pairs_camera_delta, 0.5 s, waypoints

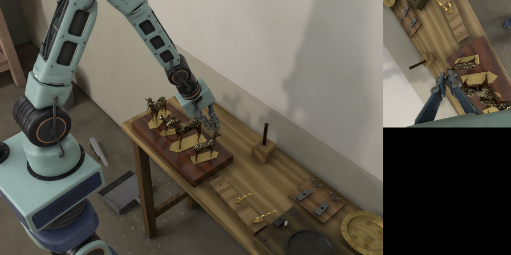R 71 -6 1314, 39 54 74, -84 54 5, 8. Base. Camera 1081, 0 -73 -69

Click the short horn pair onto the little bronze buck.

position x=-1 y=+16 z=+15 rotation rx=-0.5 ry=-0.7 rz=+0.7 grip=-8 | base forward=+0 left=+0 turn_left=+0.0
